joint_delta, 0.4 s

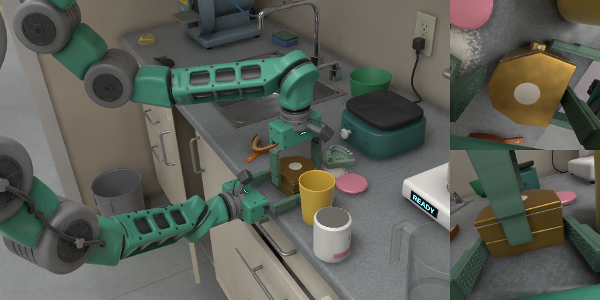R joints -62 -5 18 48 42 40 126, 365 228 15, 81 58 -10, 58 -81 0, 104. L joints 2 -34 59 68 143 113 87, 391 247 42, 0 0 -100, -81 -58 0, 104. Torso joints 647. Base. Camera 350 -695 709, -11 84 -54, 99 7 -9

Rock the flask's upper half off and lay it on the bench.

R500500500500500500500473 L500501499499501499501464 B500500500
